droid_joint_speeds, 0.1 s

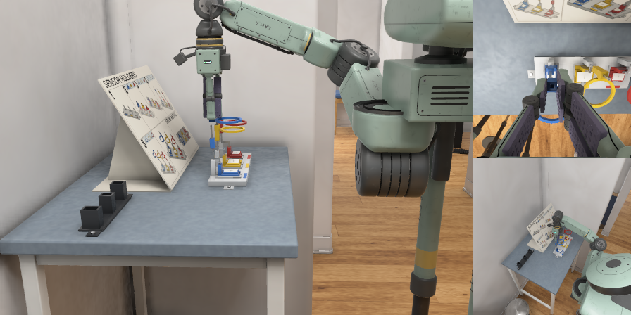R joints 92 111 -66 92 -67 111 9, 578 -315 176, 1 -1 -100, 0 -100 1, 12. Torso joints 574. Base. Camera 420 823 369, 8 -96 -26, -100 -8 -2

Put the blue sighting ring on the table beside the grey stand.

[0.00, -0.02, 0.00, 0.05, -0.01, -0.02, -0.01, 1.00, 0.000, 0.000, 0.000, 0.00]
